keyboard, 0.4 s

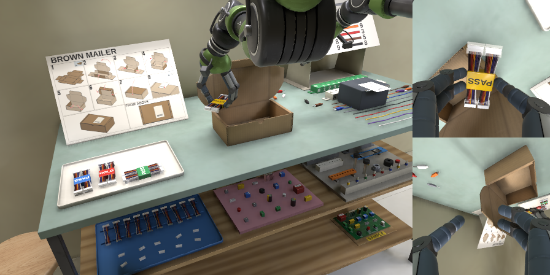R 289 239 960, -68 72 16, -23 -1 -97, 50, tips 0 -35 145, 12 34 147, -12 32 146. L 11 312 820, 2 100 6, -88 -1 47, 40, tips 0 27 144, 12 -30 146, -12 -30 147. Base. Camera 443, -4 47 88, 100 8 0

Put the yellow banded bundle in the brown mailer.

R> x1 L> d68 f19 w32 i7 j2 x15
